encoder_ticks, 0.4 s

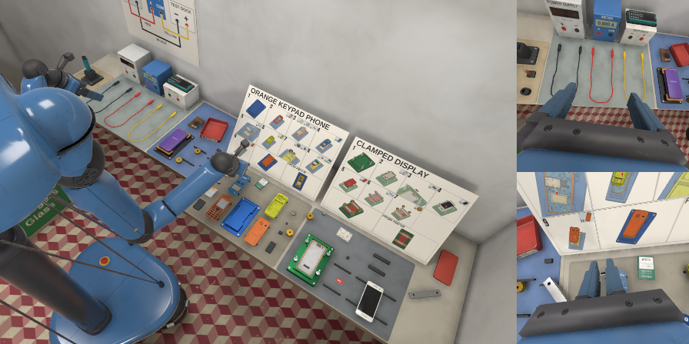R joints 16 3 104 14 -68 159, 581 -304 866, 66 5 -75, 8 -100 0, 15. L joints 29 -5 138 22 -98 154, 452 329 988, 64 -7 -76, -11 -99 0, 94. Torso joints 672. Base. Camera -91 -715 1879, 54 27 -80, 54 -84 8
2226,2078,3237,2207,1269,3862,15,2383,1988,3615,2303,937,3804,94,672,0,0,2048

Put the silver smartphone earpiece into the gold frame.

2398,2113,3248,2301,1179,3727,11,2383,1988,3615,2303,937,3804,94,672,0,0,2048
